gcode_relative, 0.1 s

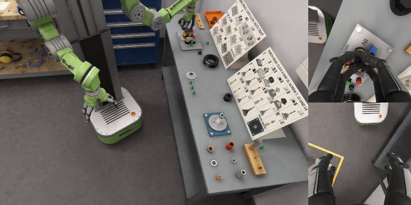R 430 -160 974, 0 0 -100, 0 100 0, 126, tips 18 -74 147, 18 74 147, -18 74 147, -18 -74 147. L 70 670 873, 0 0 -100, -7 100 0, 0, tips 19 0 145, 18 -7 146, -18 0 145, -18 7 148. Base. Camera 950 -231 1761, -45 32 -83, 56 83 2

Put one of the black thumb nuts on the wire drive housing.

T2 G91 G1 X0.4 Y0.0 Z0.0 A-0.1 B0.0 C-9.1 S0.4
T2 M100 (thumb) -0.4 9.0 3.0
T2 M100 (index) 0.0 -10.4 4.0
T2 M100 (middle) 0.0 -11.6 4.0
T2 M100 (ring) 0.0 12.3 4.6
